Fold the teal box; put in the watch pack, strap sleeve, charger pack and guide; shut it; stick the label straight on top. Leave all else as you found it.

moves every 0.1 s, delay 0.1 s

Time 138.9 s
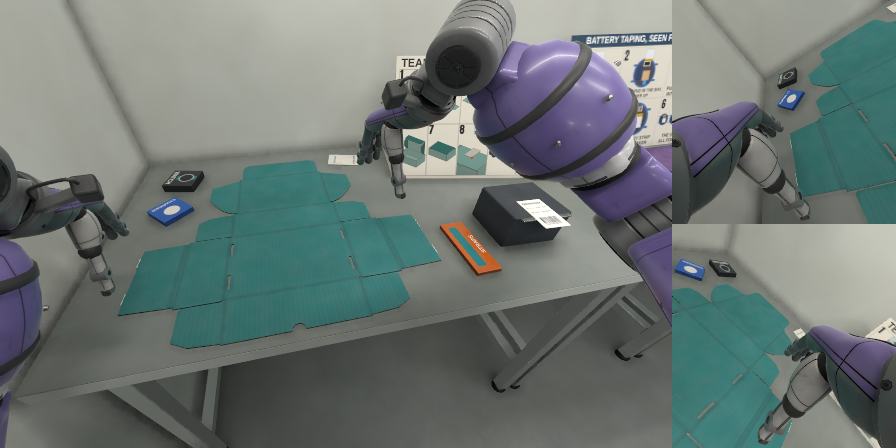C541 R523560356500600500460500592096t515488623i521606624m504606625r487607622e593549308 L423573323500600500540500408096t515512623i521394624m504394625r487393622e423581253 E476541

hold
E509497
E530491
E562481
E595471
E624462
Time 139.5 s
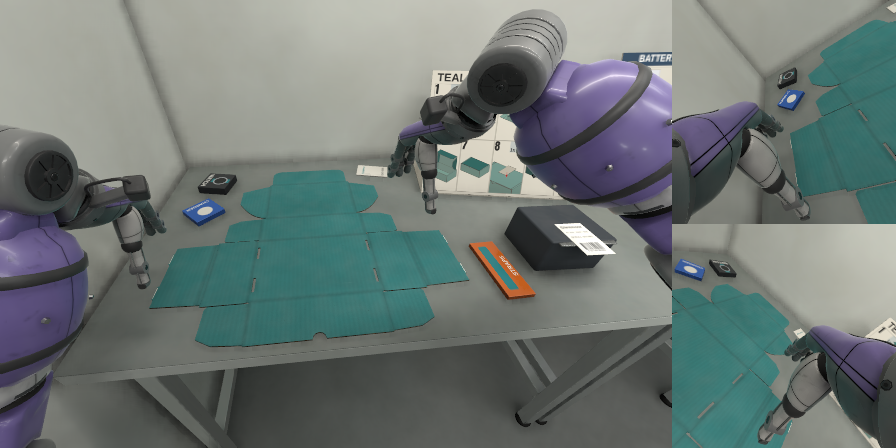C538 R541560351500600500474500597096t515488623i521606624m504606625r487607622e603549293 L438573333500600500526500403096t515512623i521394624m504394625r487393622e427582264 E484538

E643456
E649454
E641456
E625461
E597470
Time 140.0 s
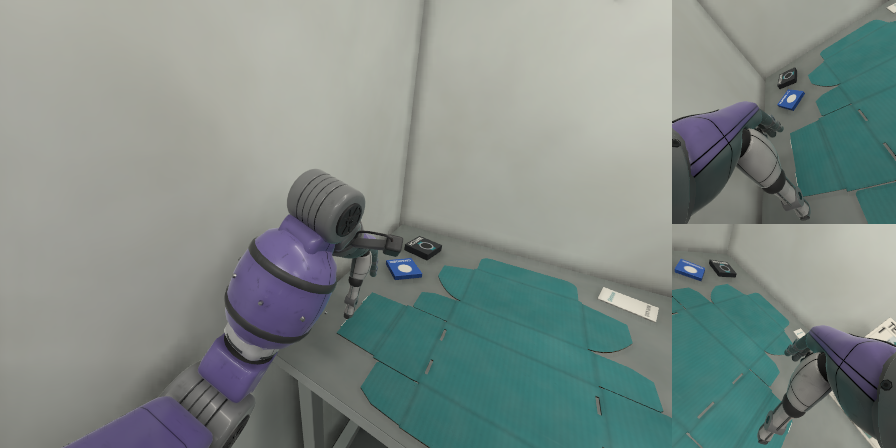C525 R611565291500600500546500589096t515488623i521606624m504606625r487607622e617554207 L523578348500600500453500412096t515512623i521394624m504394625r487393622e469586305 E527525

E561481
hold
hold
hold
hold
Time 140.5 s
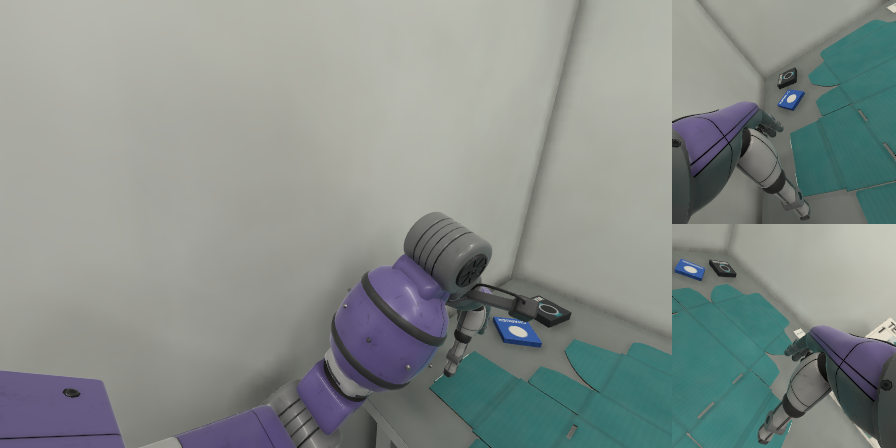C520 R624566259500600500569500572096t515488623i521606624m504606625r487607622e607555176 L555579338500600500431500428096t515512623i521394624m504394625r487393622e490588311 E543520

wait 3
B500497500
B500490500
B500482500
B500475500
B500471500
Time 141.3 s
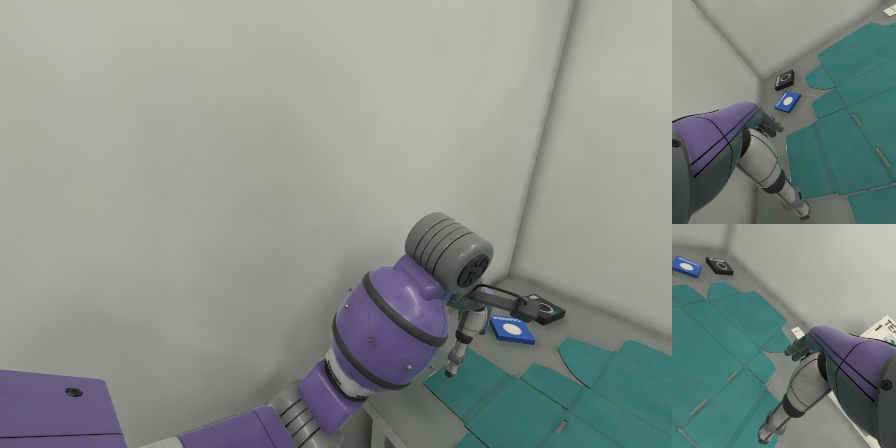C520 R624566259500600500569500572096t515488623i521606624m504606625r487607622e606555177 L555579338500600500431500428096t515512623i521394624m504394625r487393622e490588312 E543520

B500468500
B500469500
B500471500
B500476500
B500483500
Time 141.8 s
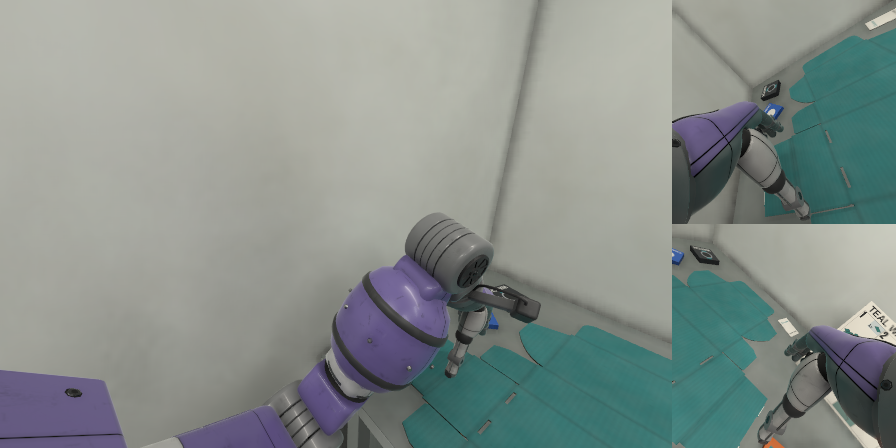C520 R624566259500600500569500572096t515488623i521606624m504606625r487607622e605555177 L555579338500600500431500428096t515512623i521394624m504394625r487393622e489588312 E543520

B500490500
hold
hold
hold
hold
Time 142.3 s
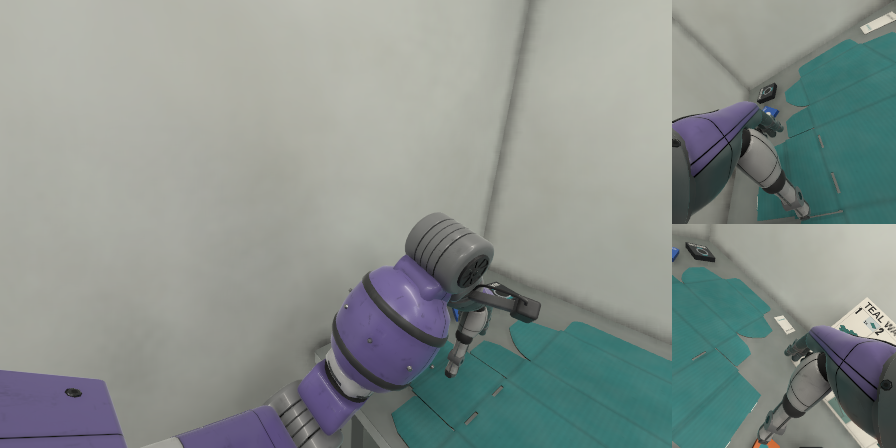C520 R624566259500600500569500572096t515488623i521606624m504606625r487607622e607555176 L555579338500600500431500428096t515512623i521394624m504394625r487393622e491588311 E543520

hold
hold
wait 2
R500496500e500495499 L500496500
R500490500e500487497 L500490500e501491499
R500483500e499479496 L500483500e501484498
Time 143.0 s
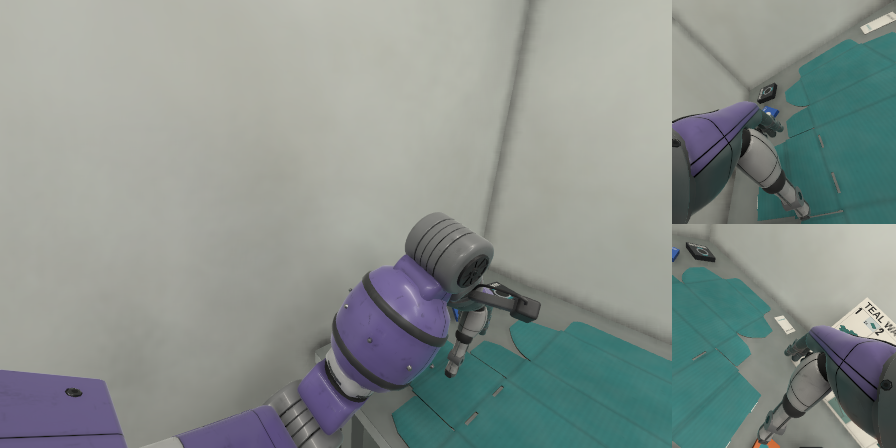C520 R624566259500600500569500573096t515488623i521606624m504606625r487607622e607555176 L555579338500600500431500428096t515512623i521394624m504394625r487393622e491588311 E543520

R500478500e499474497 L500477500e501479497
R500472500501500499500e499472498 L500472500501500499500e502475498
R500471500e499472499 L500471500e502474499
R499475499e498475499 L500476500e501476498
R500477500e498475498 L500477500e499476497
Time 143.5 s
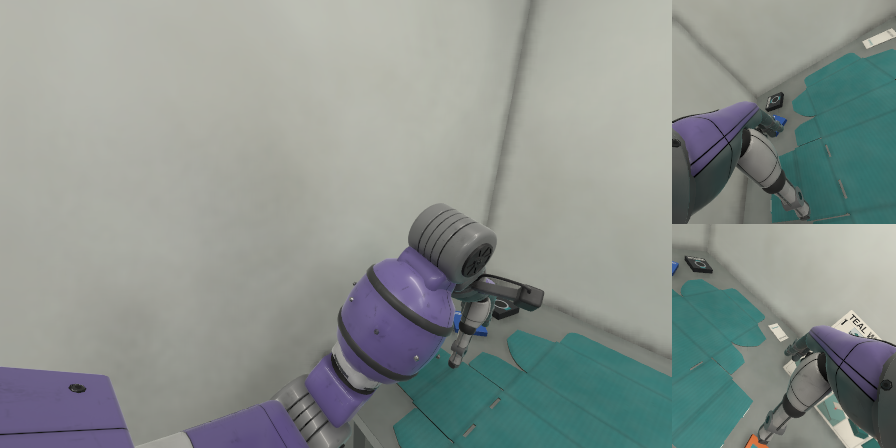C520 R626564260501600501569499572096t515488623i521606624m504606625r487607622e608552177 L556576340501600501431501428096t515512623i521394624m504394625r487393622e493586312 E543520

R500479500e497476498 L500478500e498476497
R500478500e497475498 L500477500e498476496
R500478500e496475497 L500478500e497476495
R500479500e496475496 L500480500e495476495
R500478500e495474496 L500478500e495475495
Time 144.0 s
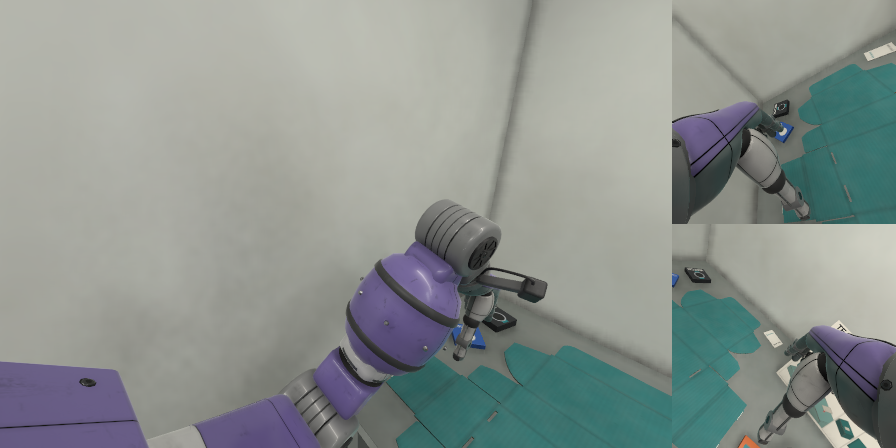C520 R628564263501600501569499572096t515488623i521606624m504606625r487607622e610551179 L559577343501600501431501428096t515512623i521394624m504394625r487393622e496586313 E543520

R499479500e495475497 L499479500e496475494
R500479500e494475496 L500479500e495475493
R500483500e493475496 L500483500e494476491
R500488500e492477495 L500489499e492478489
R500495501500500501500e493482496 Le492484489
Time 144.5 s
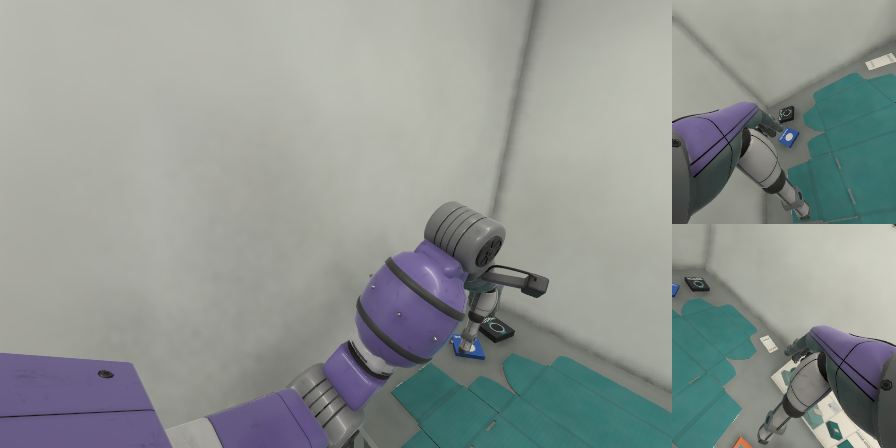C520 R633566268501600501569499572096t515488623i521606624m504606625r487607622e611550183 L564579348501600501431501428096t515512623i521394624m504394625r487393622e498585315 E543520

R501503501499500501500 L500503500499500501500
hold
R500501500 L501500501
hold
hold
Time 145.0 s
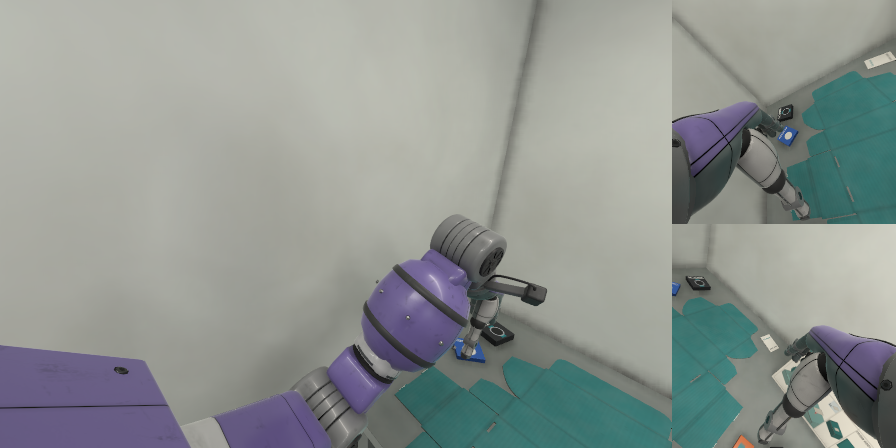C520 R636571271500600500569500573096t515488623i521606624m504606625r487607622e612551184 L567584350500600500431500428096t515512623i521394624m504394625r487393622e498586315 E543520

E498501
L500499500 E482508
E453520
E418535
E388548
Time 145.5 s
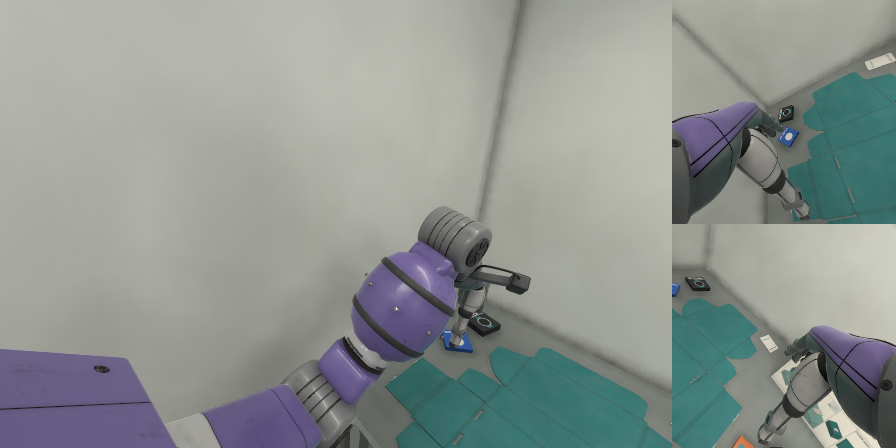C523 R631570286500600500561500579096t515488623i521606624m504606625r487607622e616550197 L554583357500600500439500421096t515512623i521394624m504394625r487393622e490585314 E537523

E367557
E358561
E362559
E380551
E412538
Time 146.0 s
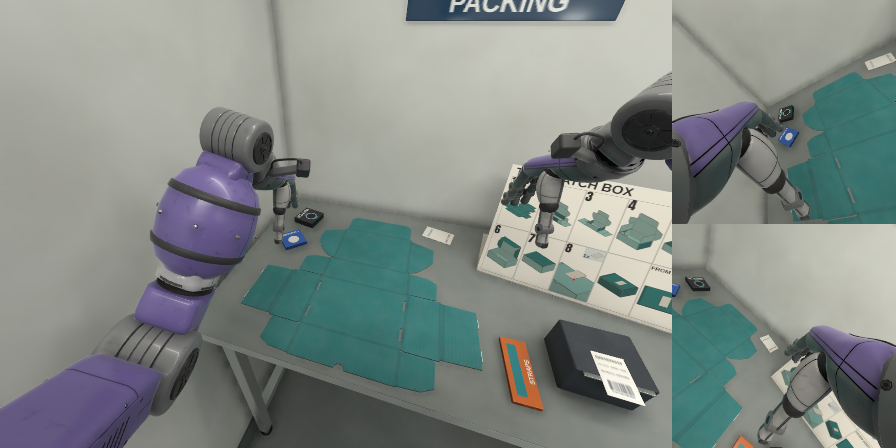C538 R573564353500600500502500600096t515488623i521606624m504606625r487607622e614545272 L469577365500600500497500400096t515512623i521394624m504394625r487393622e442580293 E501538

E449522
hold
hold
hold
hold
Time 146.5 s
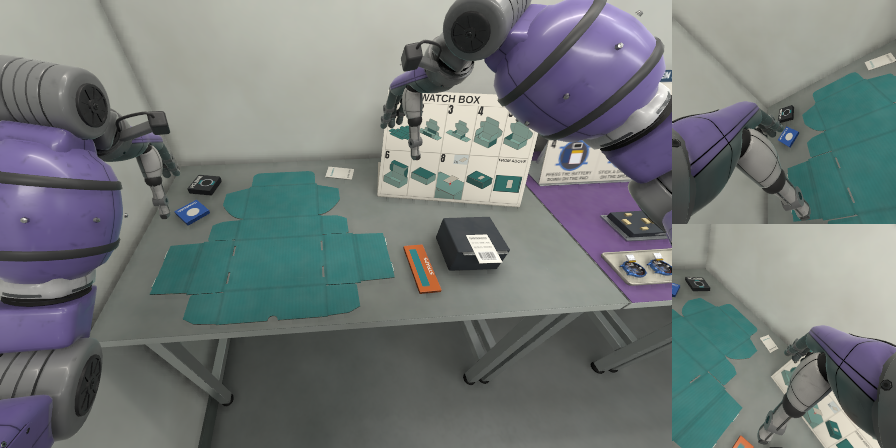C546 R533562370500600500472500596096t515488623i521606624m504606625r487607622e597543306 L430575350500600500528500404096t515512623i521394624m504394625r487393622e427578273 E483546

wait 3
Li499500500m500508500r500503501
Li497500500m500530494r500525500
Li495500500m501553474r501555484
Li495500500m502552453r502560458
Lm502532456r503540445
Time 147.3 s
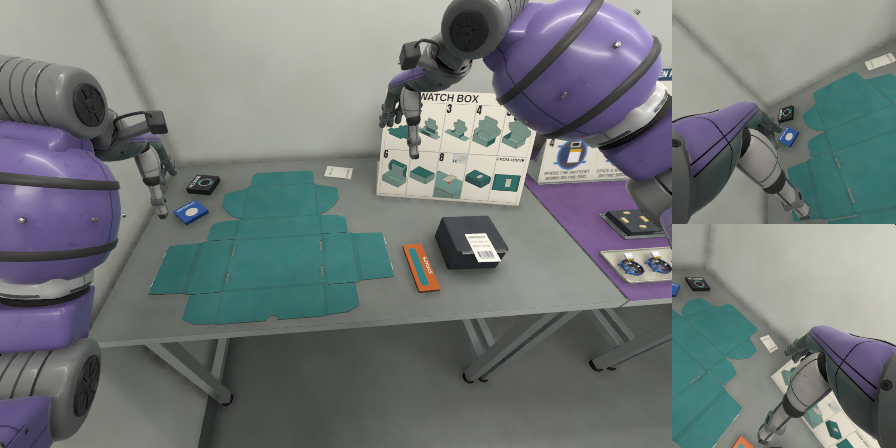C546 R533562370500600500472500596096t515488623i521606624m504606625r487607622e597543306 L430575350500600500528500404076t515512623i517395624m505446601r488446607e427578273 E483546

Lr502513462
Lr501502483
Lr500500495
Lt500499500i500504501
L504509495501501500500t500494502i500512502e495506491
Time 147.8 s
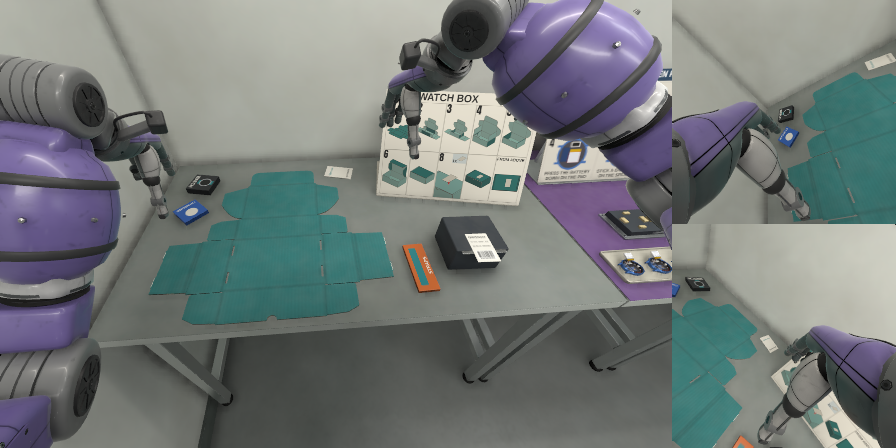C546 R533562370500600500472500596096t515488623i521606624m504606625r487607622e597543306 L430575350500600500528500404071t515512623i515395624m506457575r490460566e427578273 E483546

L510522489502502500500t500489501i500517498e491515480
L512530484502503501500t500486501i500514495
L513530482503504501500t500488498i500511488
L513529482503504500500t500491494i501511485
L513531483503504500500t500490487i501511488
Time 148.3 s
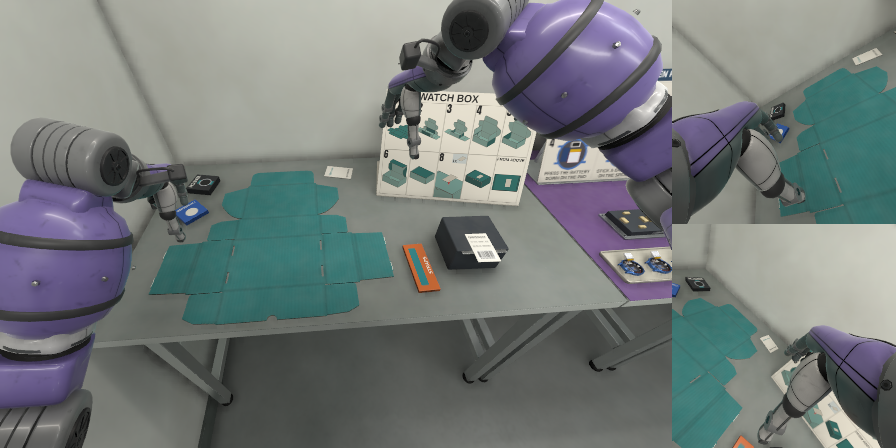C546 R533562370500600500472500596096t515488623i521606624m504606625r487607622e597543306 L436589342499600505523505403042t515495623i516419614m506457575r490460566e425589260 E483546

L513532483503503500500t500489484i501509493
L514532482503503500500t500490487i500503498
L514531482503504501500t499497498i500502499
L514531483502504501500t500495501i501507498m500500498r500500499
L513530483502503500500t501497499i500501501m500500499r500500501
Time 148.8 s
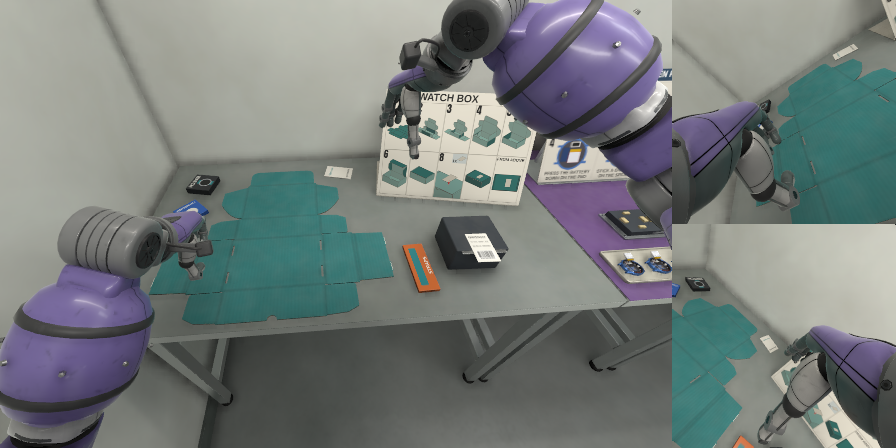C546 R533562370500600500472500596096t515488623i521606624m504606625r487607622e597543306 L443606333498599510516510402026t515483610i517428607m506457574r490460566e427599243 E483546

L512530483503503500500t501499497i500499501r500500501
L512531483503504501500m500500501r500500501
L512531483503504501500t501499499
L513531483503504500500
L513529483503503500500t500497500
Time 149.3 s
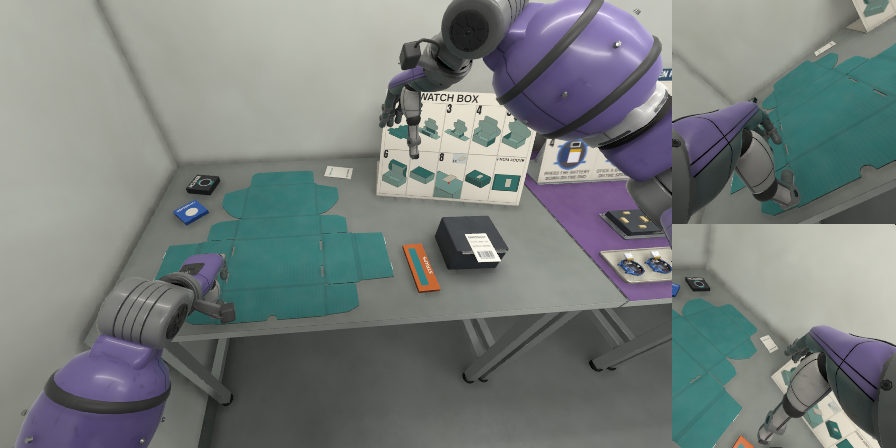C546 R533562370500600500472500596096t515488623i521606624m504606625r487607622e597543306 L450622324498599516509516402023t517480607i517427608m506457574r490460567e429603225 E483546

L509521488502502500500
L504509495
hold
hold
L500500500
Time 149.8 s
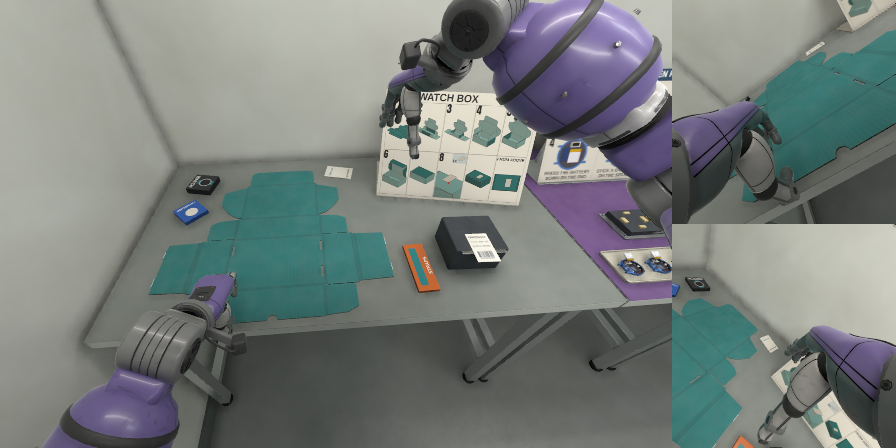C546 R533562370500600500472500596096t515488623i521606624m504606625r487607622e597543306 L452628321499598517507518402022t516479607i517427608m506457574r490460567e430604220 E483546

R499501499499500501500
R496504498497501504500
R492509496494502507500
R488513494492504510500
R484515492489505513500e500506499
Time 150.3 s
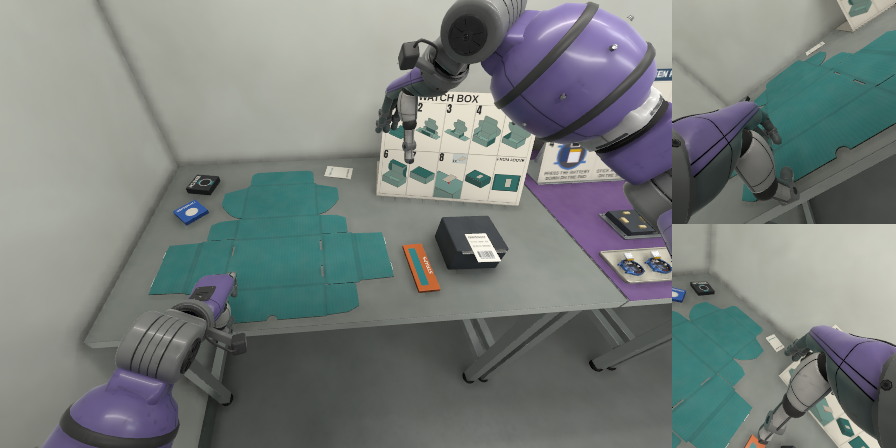C546 R530565369493600494474504596096t515488623i521606624m504606625r487607622e596544306 L452628321499598517507517402022t516479607i517427608m506457574r490460567e430604220 E483546

R480516489486506516500
R477516487483508519500 L500500500
R474516484480509522500e499511497
R471513482477510524500
R468509480474511525500e498512497
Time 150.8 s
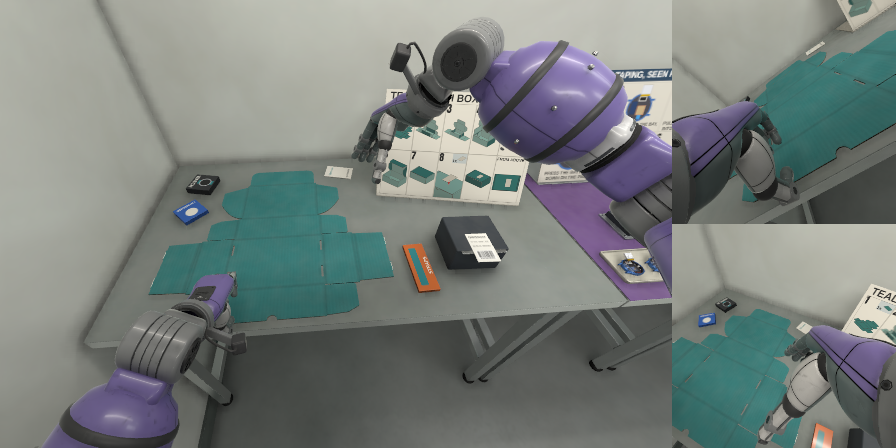C546 R517573361457585469482526595096t515488623i521606624m504606625r487607622e596549305 L452628321499598517507518402022t516479607i517427608m506457574r490460567e430604220 E483546

R465504478472511525500
R465496478470511526500e497513497
R465490479466511528500
R466483481463511528500e496514497
R469478484460511528500
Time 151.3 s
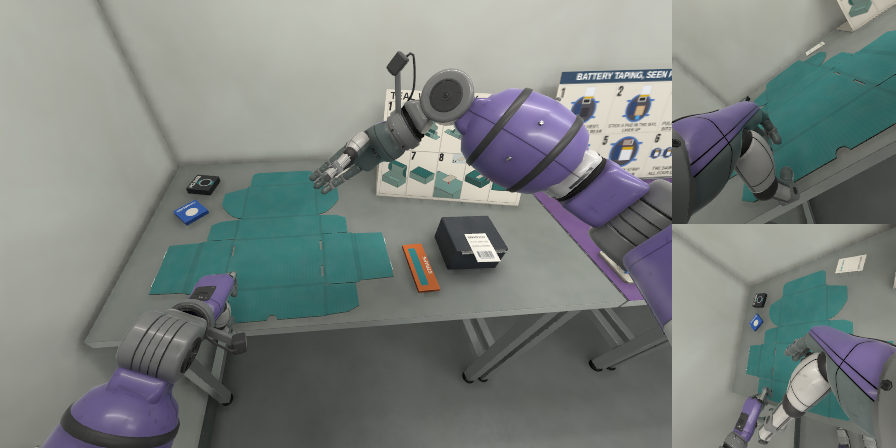C546 R494567348416520449475569568096t515488623i521606624m504606625r487607622e593558304 L452628321499598517507517402022t516479607i517427608m506457574r490460567e430604220 E483546

R474474489458511527500e496515496
R478472495454511527500
R484474504450511526500e494516495
R490478512447510525500
R495485519445509523500e494516493
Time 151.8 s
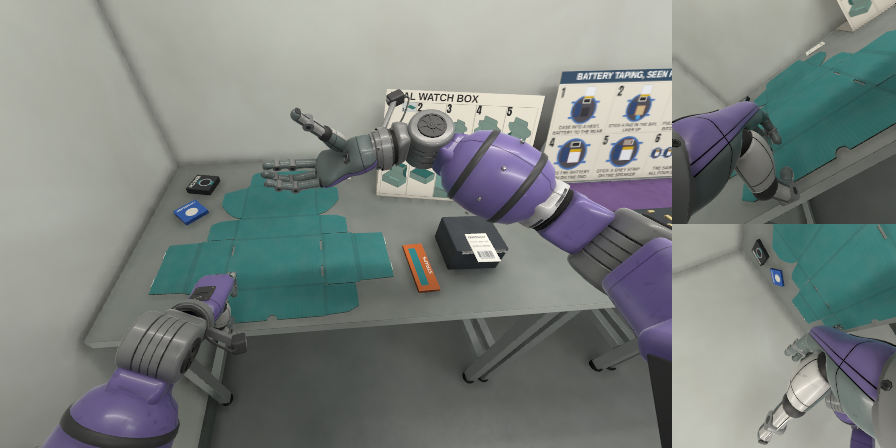C546 R483550349418444486443582505096t515488623i521606624m504606625r487607622e590567301 L452628321499598518507518402022t516479607i517427608m506457574r490460567e430604220 E483546

R499494525440509523500
R503504530438508523500e495518491
R505516532436506523500
R505528531437505521500e494517490
R505538528437505521500
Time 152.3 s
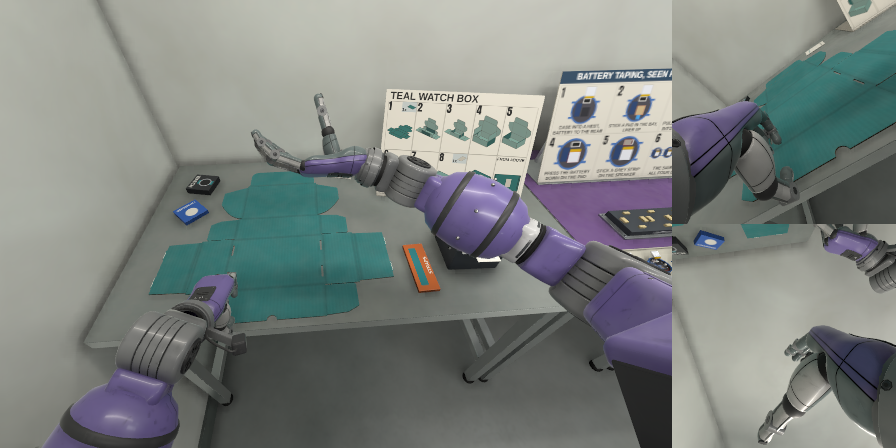C546 R486553366446442562416526452096t515488623i521606624m504606625r487607622e587574297 L452628320499598517507517402022t516479607i517427608m506457574r490460567e430604220 E483546

R505549526435505520500
R503556524435506518500
R501557521438508514500
R499555515443509508500
R497545511451508503500e487501507
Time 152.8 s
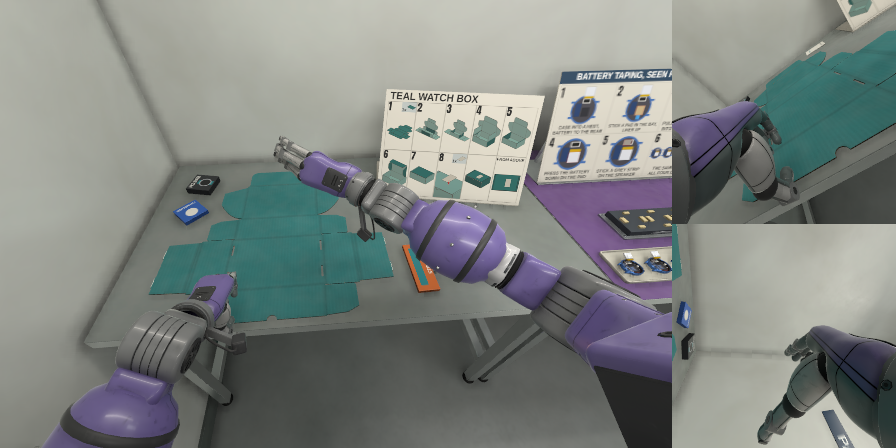C546 R488584381464527590416449482096t515488623i521606624m504606625r487607622e583582293 L452628321499598517507517402022t516479607i517427608m506457574r490460567e430604220 E483546

R498534507460507498500
R498524502467504494500e486496512
R500516500472502491500e487493514
R500510497475501491500
R501506494478500491500e487490514
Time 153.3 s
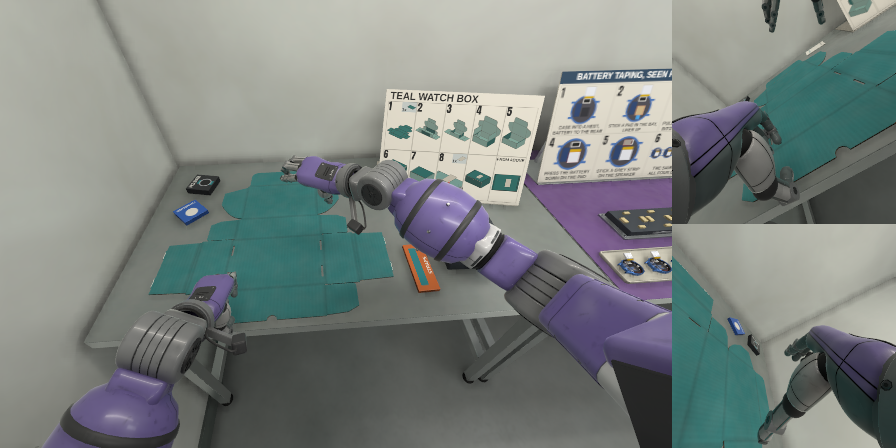C546 R488602381477582553412459526096t515488623i521606624m504606625r487607622e575580301 L452628320499598517507517402022t516479607i517427608m506457574r490460567e430604220 E483546

R501502491480499491500
R502499489481498491500e488490512
R503498487483497491500
R502495486485497492500
R503494486486497493500e491492509
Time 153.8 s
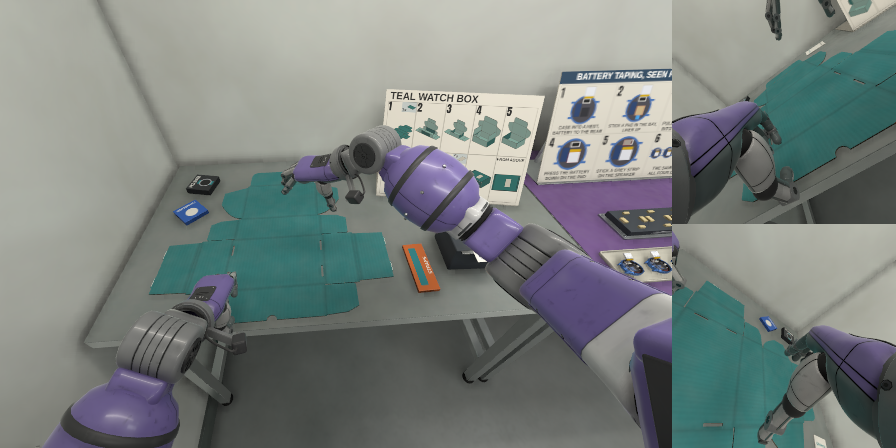C546 R490602374490597522407483532096t515488623i521606624m504606625r487607622e569574307 L452628321499598517507517402022t516479607i517427608m506457574r490460567e430604220 E483546

R503494487487497494500
R503494488489497495500
R503494490492497496500
R502494491493497496500
R502495493495498497500e494498503
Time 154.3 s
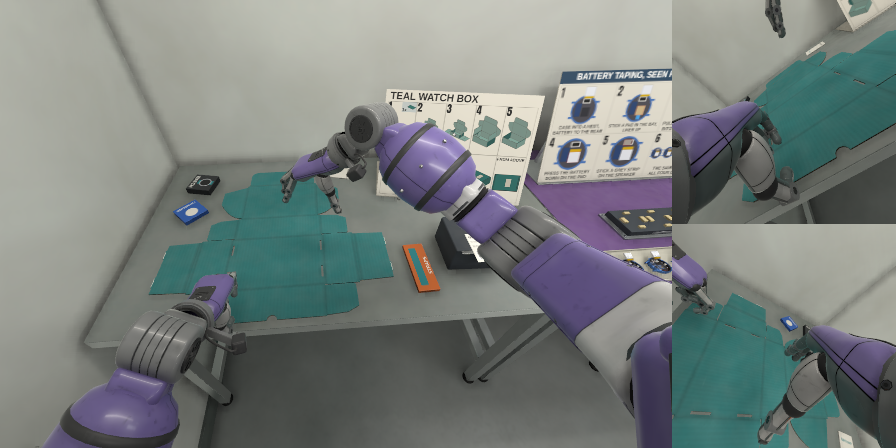C546 R491599366498600503404497528096t515488623i521606624m504606625r487607622e566570310 L452628321499598517507517402022t516479607i517427608m506457574r490460567e430604220 E483546

R501497496496498498500
R501499497
hold
hold
R500503500
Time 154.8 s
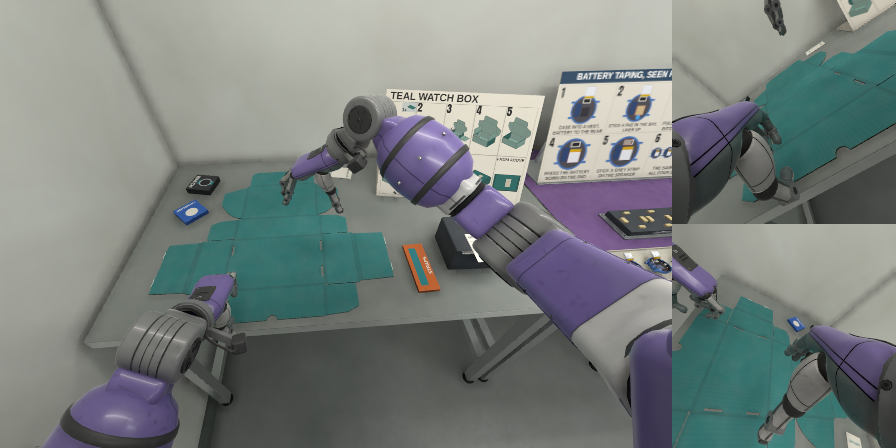C546 R492598365500600500404500527096t515488623i521606624m504606625r487607622e565570311 L452628321499598517507517402022t516479607i517427608m506457574r490460567e430604220 E483546

R500515500500498500500
R500528500500496500500
R500534499500496500500
R500534499500496500500
R500533499500496500500
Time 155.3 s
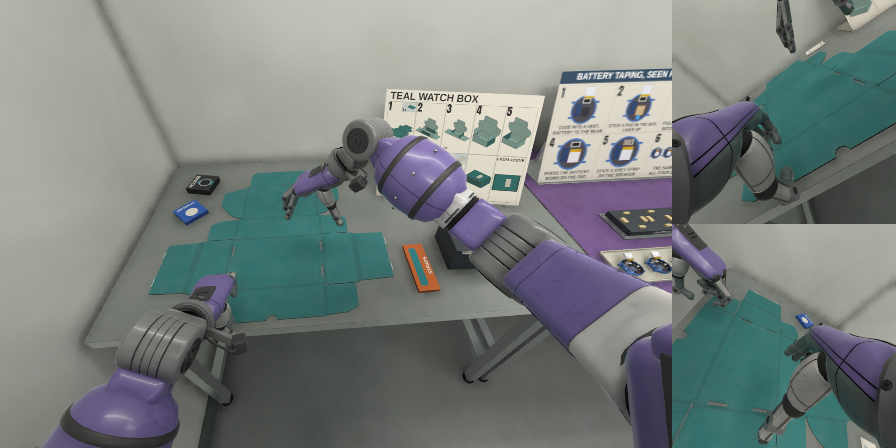C546 R492612365500600499402500521096t515488623i521606624m504606625r487607622e564575308 L452628321499598517507517402022t516479607i517427608m506457574r490460567e430604220 E483546

R500533499501495500500
R500533499501495500500
R500533499500496500500
R501533500500496500500
R501530500500496500500
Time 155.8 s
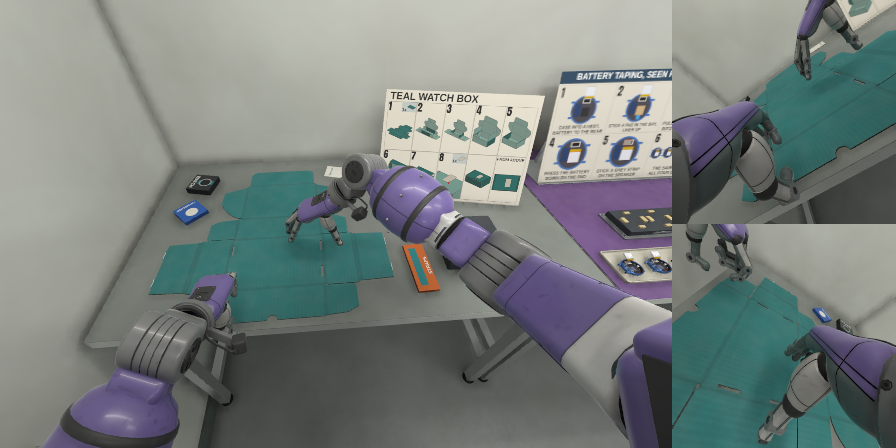C546 R492630364500600500401500513096t515488623i521606624m504606625r487607622e560579306 L452628321499598517507517402022t516479607i517427608m506457574r490460567e430604220 E483546

R501519500
R500507499500499500500
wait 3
R500501500
R500502500
R500503500
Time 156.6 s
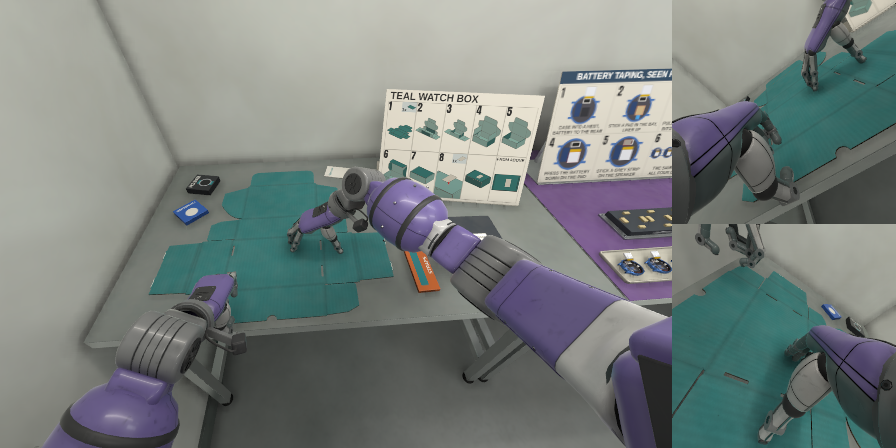C546 R492635364500600500401500510096t515488623i521606624m504606625r487607622e558580305 L452628321499598517507517402022t516479607i517427608m506457574r490460567e430604220 E483546

R500503500500500499500
hold
R500503500
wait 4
Rm499501501
hold
hold
R501504500500500499500
R501504500500500500500
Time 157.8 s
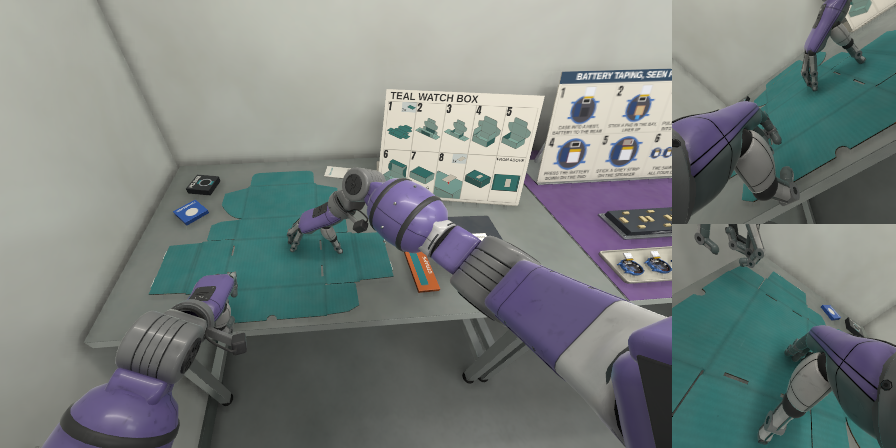C546 R492635364499600500401499510096t515488623i521606624m504606625r487607622e558580305 L452628321499598517507517402022t516479607i517427608m506457574r490460567e430604220 E483546

hold
R500503500
Rm499501500
hold
Rm499502500
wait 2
L499505502
L499510503
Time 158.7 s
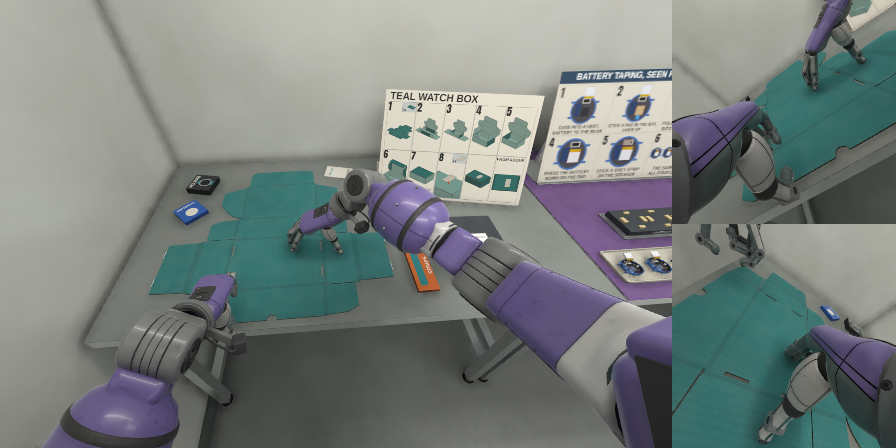C546 R492635364498600500401498510096t515488623i521606624m504606625r487607622e559581305 L452628321499598517507517402022t516479607i517427608m506457574r490460567e430604220 E483546

L499513503
L500513502
L500513502
L499512503
L499507502
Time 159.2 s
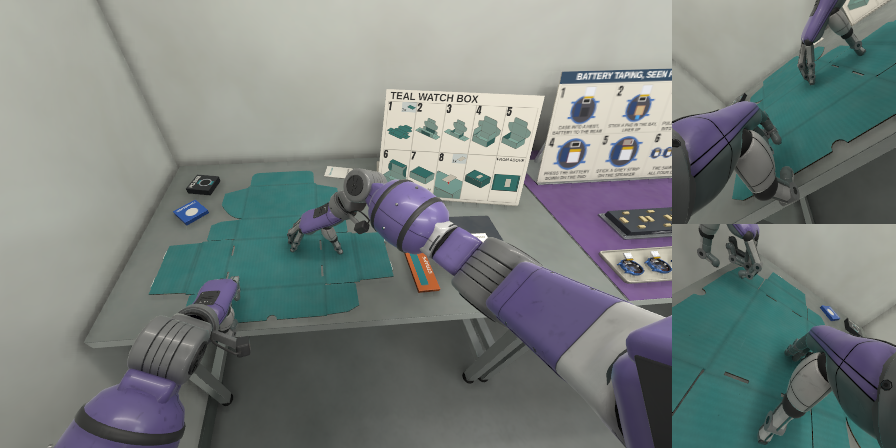C546 R492635364498600500401498510096t515488623i521606624m504606625r487607622e559581305 L452634322499598517507517402022t516479607i517427608m506457574r490460567e431604219 E483546

R500504500 L500503501
hold
R500503500m499502500
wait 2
R500504500 L500501501
hold
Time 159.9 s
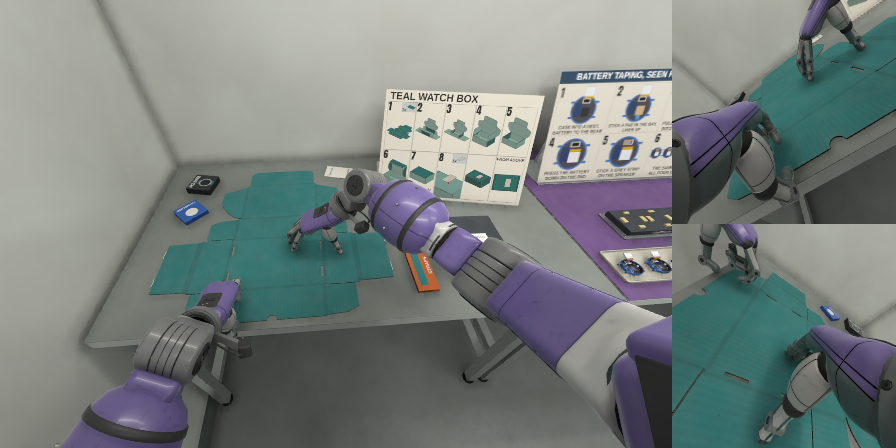C546 R492635364498600500401498510096t515488623i521606624m504606625r487607622e559581305 L452636322499598517507517402022t516479607i517427608m506457574r490460567e431605219 E483546

R500503500t500499500 L499501501
L499501501
R500504500 L499502500
L500502500
R500503500
